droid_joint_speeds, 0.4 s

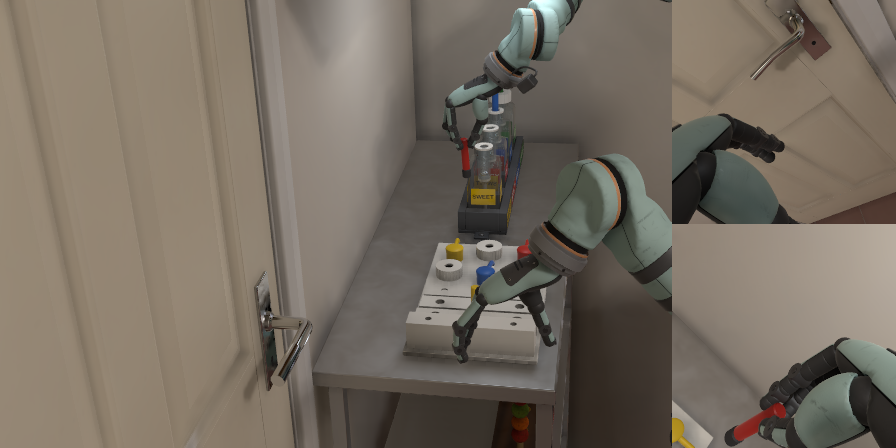R joints 64 79 -68 126 71 -87 112, 462 -279 204, 5 -1 -100, 97 -25 5, 2, tips 12 30 104, 21 46 106, 5 45 105. L joints 27 27 2 115 66 -127 64, 490 292 191, 0 1 -100, -100 -9 0, 81, tips 13 10 103, 18 -89 104, 3 -89 105. Torso joints 339. Base. Camera 649 1265 828, 2 -90 -44, -100 2 -7

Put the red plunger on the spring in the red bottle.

[-0.29, 0.82, 0.12, 0.09, -0.03, 0.83, -0.68, 1.00, 0.000, 0.000, 0.000, 0.000, 0.000, 0.000, 0.000, 0.000, 0.000, 0.00, 0.00, 0.00, 0.00, 0.00, 0.00, 0.00, 0.00, 0.000, 0.000, 0.000, 0.000, 0.000, 0.000, 0.000, 0.000, 0.000, 0.000, 0.000, 0.000, 0.000]
